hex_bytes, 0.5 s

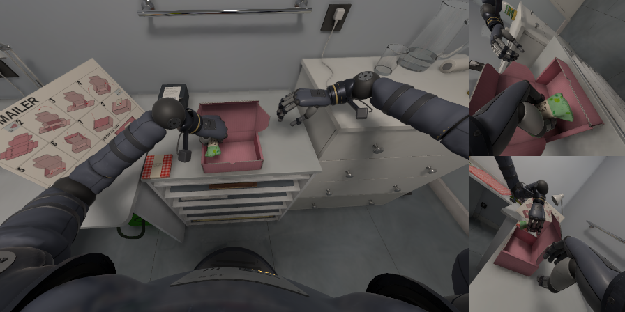R 180 413 437, -43 90 4, -90 -44 8, 35, tips 15 22 124, 21 72 126, 4 72 125, -13 72 121, -28 75 109. L -65 468 382, -9 95 30, -97 -2 -22, 4, tips 16 -23 124, 20 -42 122, 4 -42 123, -12 -45 121, -27 -87 110. Base. Camera 1355, 0 82 57, 100 0 0

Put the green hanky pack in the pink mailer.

800800800800800800A268008008008008008008008008008008008008008008008DB3FBB2C800800800FFF800800800800800800800800800800800800800800800800800800
